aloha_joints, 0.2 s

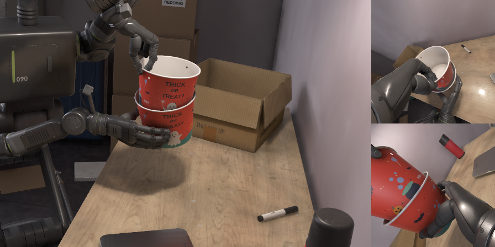R joints 50 0 -50 90 -154 28 -75, 538 219 1015, -1 100 6, 99 2 -10, 96, tips 16 -23 117, 21 120 115, 4 118 117, -12 115 117, -28 112 97. L joints 141 4 -129 56 -70 112 -60, 552 163 1172, 5 3 -100, -2 -100 -3, 0, tips 13 -40 123, 21 -50 124, 6 -50 124, -10 -43 56, -22 -41 51. Torso joints 230. Camera 1668 -411 1556, -78 50 -39, 51 86 9
[2.467, 0.063, -2.252, 0.986, -1.216, 1.962, -1.052, 0.00, 0.013, -0.040, 0.123, 0.021, -0.050, 0.124, 0.006, -0.050, 0.124, -0.010, -0.043, 0.056, -0.022, -0.041, 0.051, 0.870, -0.005, -0.864, 1.562, -2.680, 0.484, -1.304, 1.00, 0.016, -0.023, 0.117, 0.021, 0.120, 0.115, 0.004, 0.118, 0.117, -0.012, 0.115, 0.117, -0.028, 0.112, 0.097, 0.230]

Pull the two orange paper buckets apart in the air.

[2.467, 0.091, -2.232, 0.988, -1.192, 1.949, -1.047, 0.00, 0.015, -0.069, 0.109, 0.019, -0.035, 0.116, 0.004, -0.033, 0.113, -0.011, -0.043, 0.056, -0.022, -0.041, 0.051, 0.882, -0.010, -0.863, 1.561, -2.680, 0.502, -1.301, 1.00, 0.015, -0.025, 0.116, 0.021, 0.123, 0.113, 0.004, 0.120, 0.116, -0.012, 0.117, 0.115, -0.028, 0.114, 0.095, 0.230]
